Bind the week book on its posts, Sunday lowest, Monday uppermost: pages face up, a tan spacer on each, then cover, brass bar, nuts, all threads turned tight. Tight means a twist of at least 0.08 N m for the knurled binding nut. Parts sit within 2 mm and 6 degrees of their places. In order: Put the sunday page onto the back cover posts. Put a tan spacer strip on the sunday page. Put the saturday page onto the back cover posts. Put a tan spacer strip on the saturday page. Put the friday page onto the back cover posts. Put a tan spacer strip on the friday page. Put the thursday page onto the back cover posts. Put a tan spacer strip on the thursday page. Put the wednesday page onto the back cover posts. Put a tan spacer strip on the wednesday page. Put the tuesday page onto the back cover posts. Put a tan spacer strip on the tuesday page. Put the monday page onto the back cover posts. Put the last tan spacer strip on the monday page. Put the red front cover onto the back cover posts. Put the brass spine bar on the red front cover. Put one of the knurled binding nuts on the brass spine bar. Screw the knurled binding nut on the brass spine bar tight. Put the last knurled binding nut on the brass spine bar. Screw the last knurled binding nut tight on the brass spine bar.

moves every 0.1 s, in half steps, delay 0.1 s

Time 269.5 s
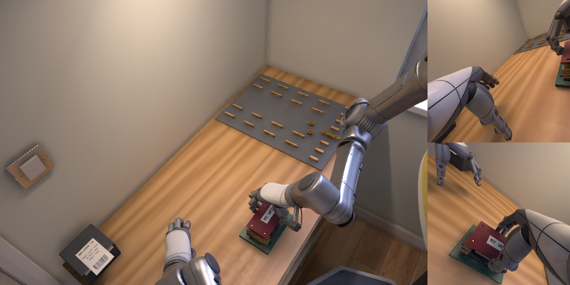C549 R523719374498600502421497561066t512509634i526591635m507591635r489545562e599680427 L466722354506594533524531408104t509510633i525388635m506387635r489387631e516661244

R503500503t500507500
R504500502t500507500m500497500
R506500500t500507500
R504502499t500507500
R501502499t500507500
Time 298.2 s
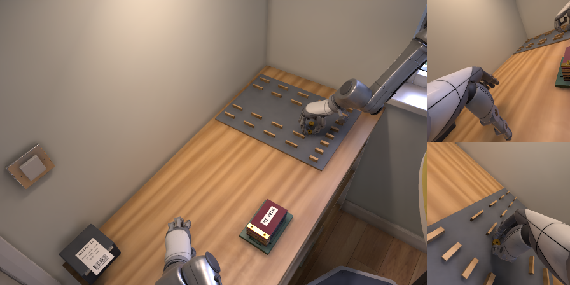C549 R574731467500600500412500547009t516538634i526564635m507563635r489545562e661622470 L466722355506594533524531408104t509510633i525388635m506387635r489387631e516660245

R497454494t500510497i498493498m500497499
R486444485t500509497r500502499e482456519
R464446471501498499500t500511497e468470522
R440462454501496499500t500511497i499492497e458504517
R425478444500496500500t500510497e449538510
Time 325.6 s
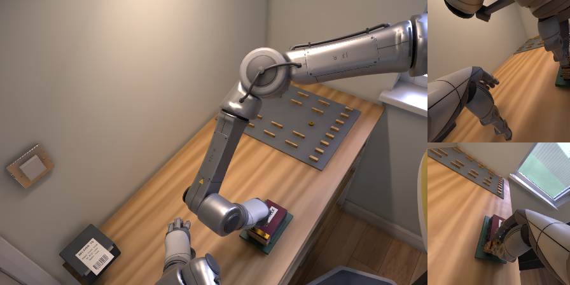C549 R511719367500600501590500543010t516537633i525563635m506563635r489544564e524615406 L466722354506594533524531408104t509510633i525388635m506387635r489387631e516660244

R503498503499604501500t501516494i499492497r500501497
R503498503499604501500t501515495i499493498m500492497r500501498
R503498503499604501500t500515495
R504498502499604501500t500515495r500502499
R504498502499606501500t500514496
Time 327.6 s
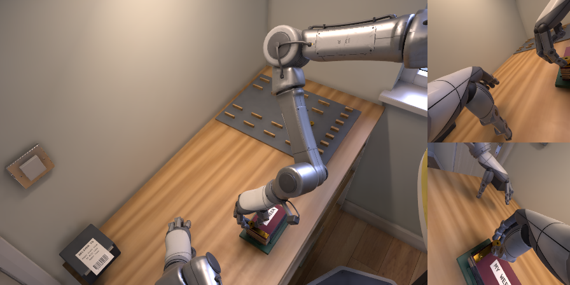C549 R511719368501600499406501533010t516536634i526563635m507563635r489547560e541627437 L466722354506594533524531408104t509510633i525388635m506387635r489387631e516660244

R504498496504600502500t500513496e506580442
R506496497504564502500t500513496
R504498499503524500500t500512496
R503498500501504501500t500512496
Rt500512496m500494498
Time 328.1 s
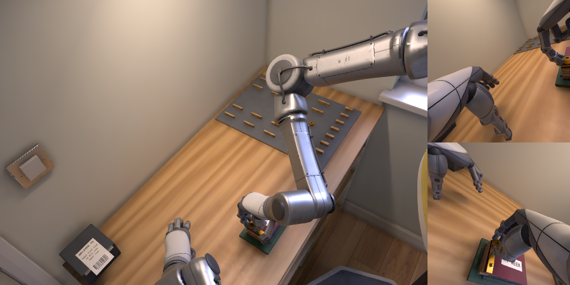C549 R511719367500600500432500574010t516537634i526563635m507564635r489547560e543638429 L466722354506594533524531408104t509510633i525388635m506387635r489387631e516660244

R503498500t500511496
Rt500510497i499496499m500495498
R503496500500496500500t500505499i499498500m500497499
R503496500500490500500t500500501i500500499m500500499
R503492500500480500500t500499500i500501500
R503486500500468500500m500501500
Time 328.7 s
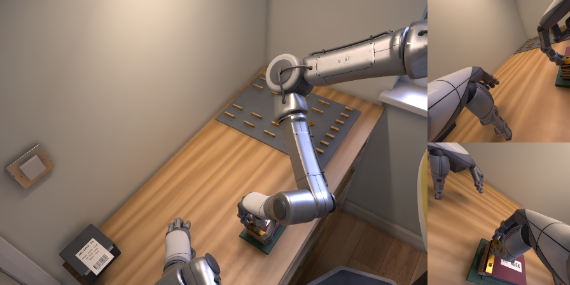C549 R511719367500600501428500570013t516535635i526564635m507565635r489547560e542636430 L466722354506594533524531408104t509510633i525388635m506387635r489387631e516660244

R501488501500444500500t500500499i500501500m500501500e491446534
R501494501500416500500t500499500i500502500m500502500e492426546
R503498503499400499500t499497500i500504500m500504500e497418552
R504498504499396499500i500503500m500503500e503418552
R503498503497396500500
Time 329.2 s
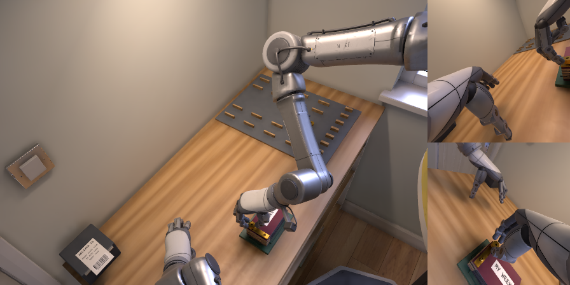C549 R511717367500600501400500508019t516533634i526568635m507568635r489547560e541619441 L466722354506594533524531408104t509510633i525388635m506387635r489387631e516660244

R503498503499396499500i500502500m500501500r500498505e525450553
R503498503499398499500r500497507
R501496501497396497500r500497507
R501498501497396497500m500501500r500499506
R501498501499396499500
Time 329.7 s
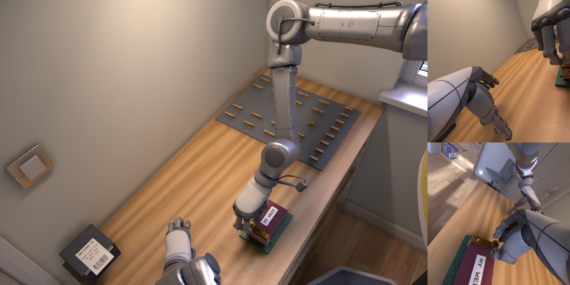C549 R511717367499600501437501422022t515532634i526570635m507570635r489543568e544607449 L466722354506594533524531408104t509510633i525388635m506387635r489387631e516660244

R500498503499396499500e492508488
R499498501500396497500r500500501
R500498503500396497500
R499496499500398497500
R500498497500398497500
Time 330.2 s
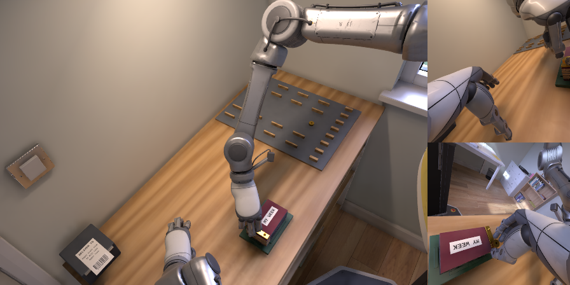C549 R511717368499600500529501404022t515532634i526570635m507570635r489544571e537609440 L466722354506594533524531408104t509510633i525388635m506387635r489387631e516660244

R500498497501396499500
R500498497501396499500
R500498497501398499500
R502498496501398499500
R502496496503396500500e471502409
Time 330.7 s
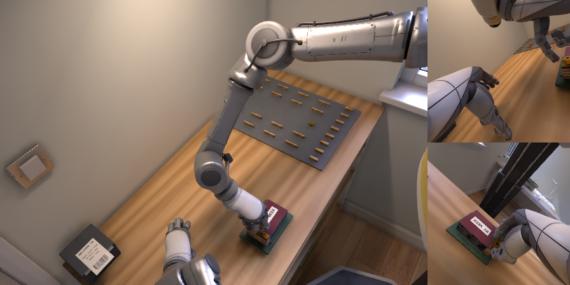C549 R511717368500600499598500478022t515532634i526570635m507570635r489544571e526610417 L466722354506594533524531408104t509510633i525388635m506387635r489387631e516660244

R503498497503396500500e480508420
R503498497503396500500e486508433
R503498497503396500500
R503498497503398500500e490492446
R503504497503416500500e495500463
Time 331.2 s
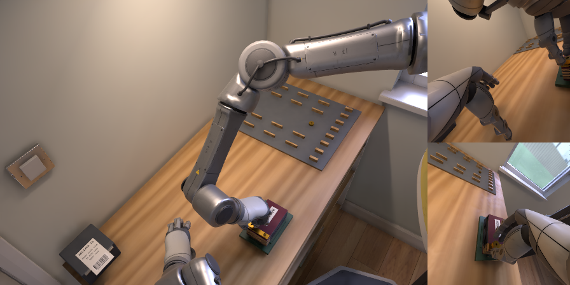C549 R511717367500600500579500561022t515532634i526570635m507570635r489544571e522608400 L466722354506594533524531408104t509510633i525388635m506387635r489387631e516660244

R503512497501442501500
R504510499500468500500
R503502500500488500500
hold
hold
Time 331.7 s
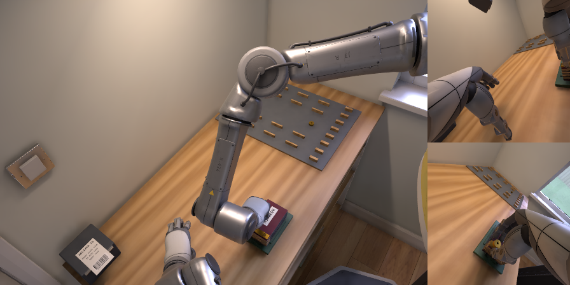C549 R511719367500600500551500586022t515532634i526570635m507570635r489544571e521608396 L466722354506594533524531408104t509510633i525388635m506387635r489387631e516660244

R503500500t500501500i499498500m500498500
Rt501504500i499495500m500495500
R503500503500502500500
R503498503500504500500t501504500i500496500m500495500
R501498501t500499500i501500500m499499500
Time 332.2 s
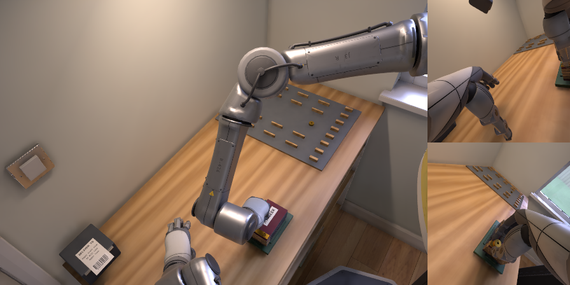C549 R511719367500600500552500585014t516535634i525565635m507566636r489544571e521609397 L466722354506594533524531408104t509510633i525388635m506387635r489387631e516660244

R501498501500504500500t501510497i499495499m499495498r500500499
R503498500500506500500t502520493i498491497m499491495r500500497
R503498500500512500500t501518494
R503498500500528500500t501516495m500491496r500500497
R503498503499548501500t501515495r500500497
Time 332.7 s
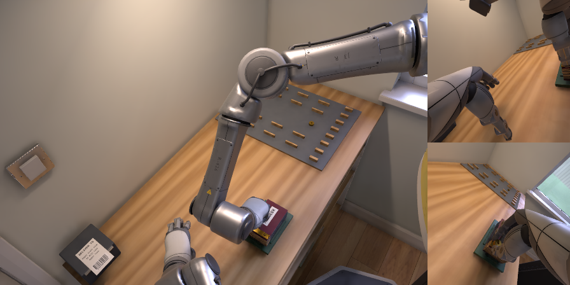C549 R511719367500600501562499579010t516538633i525563635m506565635r489544568e522610398 L466722354506594533524531408104t509510633i525388635m506387635r489387631e516660244

R503498503499574501500t501514496r500500497
R503498503500596500500t500514496i499494498m500492497r500500497
R503498503500604500500t501515495i499493498m499491497r500501497
R503500503499604501500t501517494i499493497m499491496r500501497
R503498503499604501500t501517494i499492497m499490496r500501497
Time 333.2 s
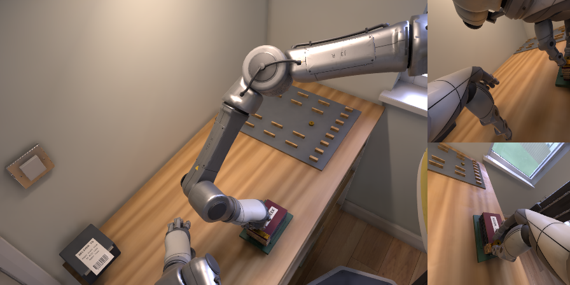C549 R511719367500600501600500505010t516538634i525563635m506565635r489544563e527618413 L466722354506594533524531408104t509510633i525388635m506387635r489387631e516660244

R503498503499606501500t500514495i499493497m500491496r500501498
R503498503499606501500t500513496i499494498m500492497
R503498503499604501500t500513496r499502499
R504498502497604503500t500513496
R504498502497606503500t500512496
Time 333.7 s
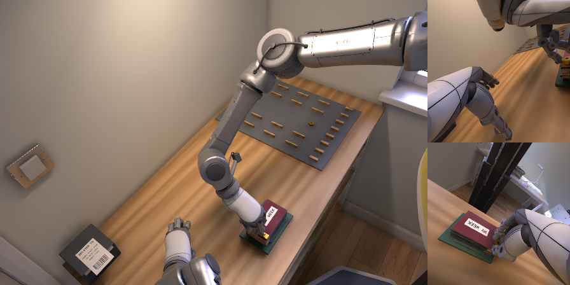C549 R511719368500600501560501420010t516538634i526563635m506564635r489547560e540622438 L466722354506594533524531408104t509510633i525388635m506387635r489387631e516660244

R504498502499606501500t499512496m500493497e553492574
R503498500499606501500t499511496i499495498
R504498499497604503500t499511496
R504498496498604504500t499511496
R506496492499604501500t499513496i498494498e421388437
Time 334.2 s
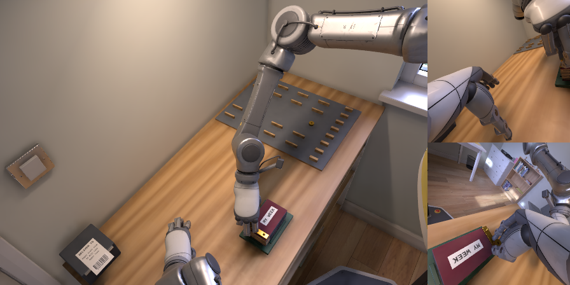C549 R511719368500600501465501406010t516537633i526562634m506564635r488547560e544611448 L467722354506594533524531408104t509510633i525388635m506387635r489387631e516660244

R502494493496604501500t500516495i498494498m500492497e427418423
R499498501500606503500t500517494i498494498m500492496e471492461
R501498504503606503500t500517494e511554503
R508498506504604502500t499516494e540604525
R508500506504604502500t499516495i499494498m500492497e541620508
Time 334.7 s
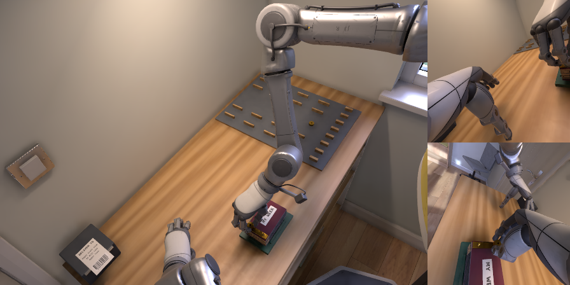C549 R511719367500600499403500477010t516537634i525562635m507564635r488547560e539613441 L466722354506594533524531408104t509510633i525388635m506387635r489387631e516660244

R506500503503604500500t499515495e521604475
R503498497503604500500t499515495e506588453
R503498494504604502500t499514495e504586444
R504498496504598502500t499514495i499494498m499492496e507580441
R506498497501562501500t499513496m499493497
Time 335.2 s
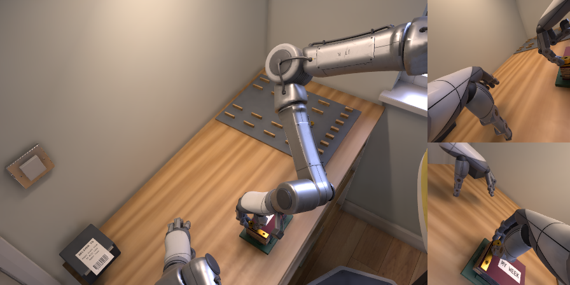C549 R511719367500600500426501567010t516537634i526562635m507564635r488547560e543637431 L466722354506594533524531408104t509510633i525388635m506387635r489387631e516660244

R504498499501522501500t499513496i499495499
Rt498511497i499496499m500494498
Rt498508497i499498499m500496498
Rt498506498m500497498
R503498500500494500500t499502499i500499499m500499499
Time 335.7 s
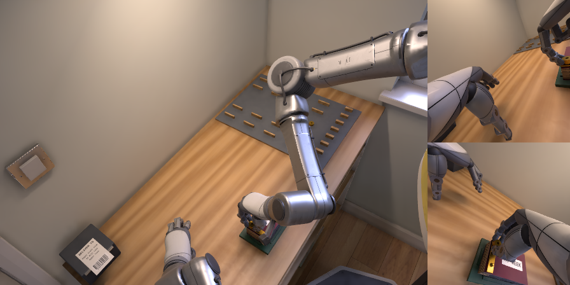C549 R511719367500600500433500574011t516537634i526563635m506565635r488547560e544639429 L466722354506594533524531408104t509510633i525388635m506387635r489387631e516660244

R503496500500486500500t500501500i500499500m500499500
R501490501500476500500t500499500i500500501m499500500
R501486501500462500500i500501500m500501500e489460524
R504488502500434500500t500499500i500501500e489438538
R503494503500410500500t500498500i500503500m500503500e494424549
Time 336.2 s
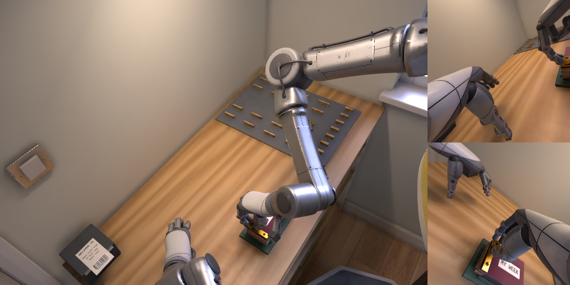C549 R511717367500600501412499548014t516535634i526564635m506566635r488547560e542631434 L466722354506594533524531408104t509510633i525388635m506387635r489387631e516660244

R503498503499400499500t500497500i500504500m500503500e500420552
R503498503499396499500i500504500m500503500r500498504e504420551
R503498503497396500500i500503500r501497507e507424545
R503498503497396500500t500499500r501497507
R501498501499396499500i500501500r500499506
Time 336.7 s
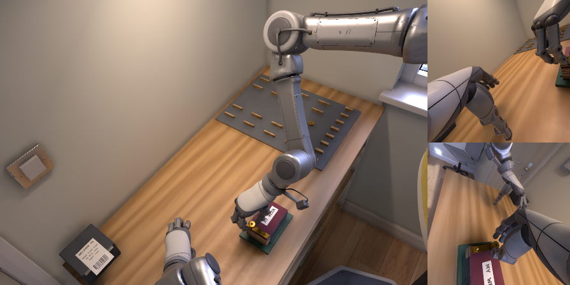C549 R511717367499600501410499456021t516532634i526569635m506570635r489544567e542611446 L466722354506594533524531408104t509510633i525388635m506387635r489387631e516660244

R501498501499396499500r500500504
R501498501497396497500r500500503
R500496503500396497500
R500498503500396497500
R500498500499396499500e482528470
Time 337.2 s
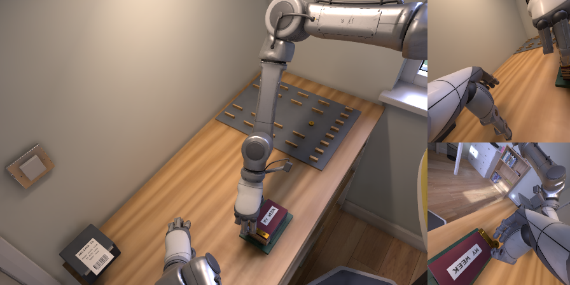C549 R511717368499600501496501400022t515532634i526570635m506570635r489543571e542608447 L466722354506594533524531408104t509510633i525388635m506387635r489387631e516660244

R500498500499398499500m501500500 Le501506507
R499498499500398497500
R500498497501396499500
R499496496501396499500
R500498494501396499500
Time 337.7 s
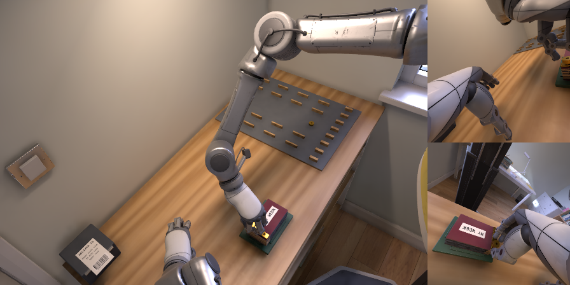C549 R511717368499600500574500433022t515532634i526570635m507570635r489543571e532611430 L466722354506594533524531408104t509510633i525388635m506387635r489387631e516661244

R500498494501396499500
R502498496501396499500
R503498497503396500500e471500409
R503498497503396500500e481506422
R503498497503398500500e485502432
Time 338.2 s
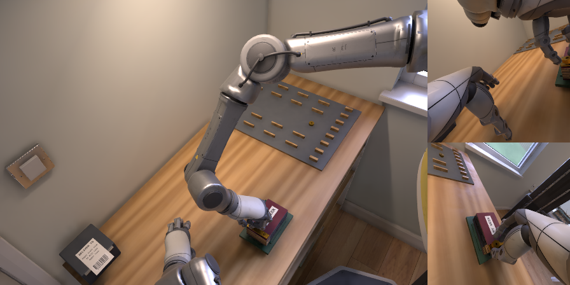C549 R511717368500600499595500533022t515532634i526570635m507570635r489543571e524610408 L466722354506594533524531408104t509510633i525388635m506387635r489387631e516661244

R504498496503396500500
R504500496503400500500e491492450
R502504496501424499500
R503512497500450500500
R504508499501474501500
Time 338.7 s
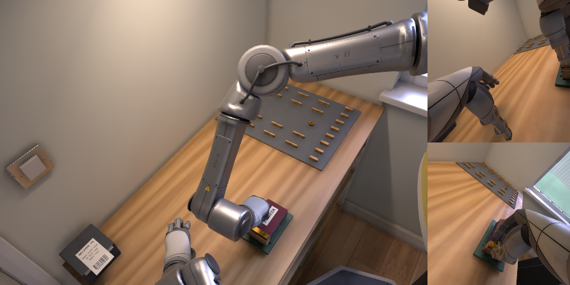C549 R511719367500600500552500586022t515532634i526570635m507570635r489543571e521608397 L466722354506594533524531408104t509510633i525388635m506387635r489387631e516661244

R503502500
R503500500500500500500
hold
R503498500i500499500m500498500
Rt501503500i500496500m500495500
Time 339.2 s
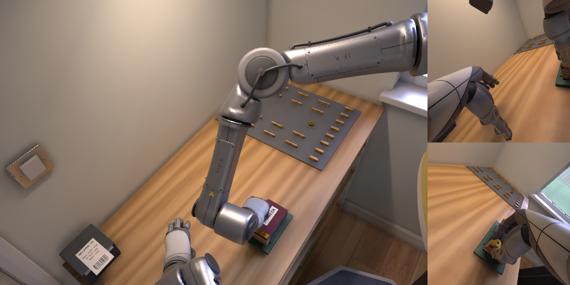C549 R511719367500600501551499586022t515532634i526569635m507569635r489543571e521608396 L466722354506594533524531408104t509510633i525388635m506387635r489387631e516661244

R503498500499502501500i500496500m500495500
Rt500503501i500495500m500496500
R503498500500502500500t500503500m500500499
R503500500500504500500t500501500i499500500m500498499
R503500500500504500500t500506498i499497499m499495498r500500499
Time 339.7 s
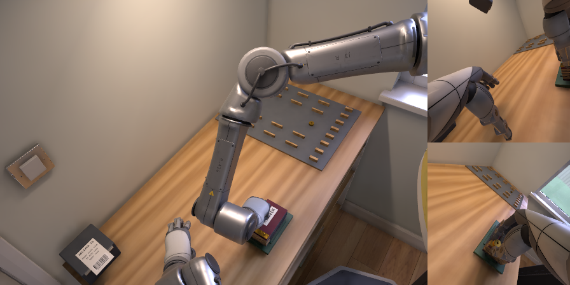C549 R511719367500600500552500585014t516535634i526565635m507566635r489543571e521608396 L466722354506594533524531408104t509510633i525388635m506387635r489387631e516661244

R503498500500506500500t501511497i499494498m499492498r500500497
R503498500500512500500t501513496i499493498m499492497
R501498501500528500500t501513496r500500497
R501498501500548500500t501513496i499493498m500492497r500500497
R503498503499574501500t500512497m500493498r500500497
